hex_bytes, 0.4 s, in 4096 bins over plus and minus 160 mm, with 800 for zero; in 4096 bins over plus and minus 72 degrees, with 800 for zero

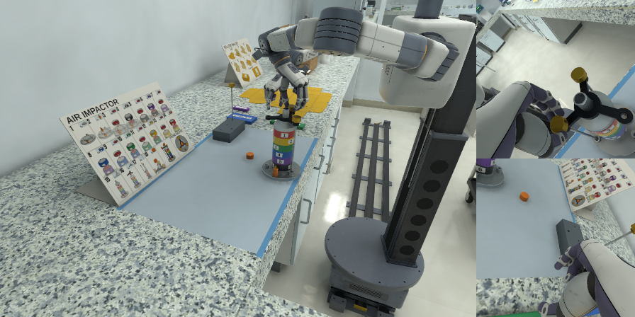R 165 454 1290, 0 100 0, -82 0 -57, 37, tips 15 11 125, 15 82 125, 6 44 74, -10 40 66, -21 39 60. L 180 337 953, 0 100 0, -75 0 66, 20, tips 14 -30 124, 24 -64 125, 7 -65 125, -10 -43 56, -22 -42 51. Base. Camera 567, 0 49 87, 100 0 0

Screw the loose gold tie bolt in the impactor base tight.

8008008008008008009DF8008008008008008008008008008008008008008008007FC8037AA7FE7FD738C448028F083E814779817803781821800800800800800800800800800
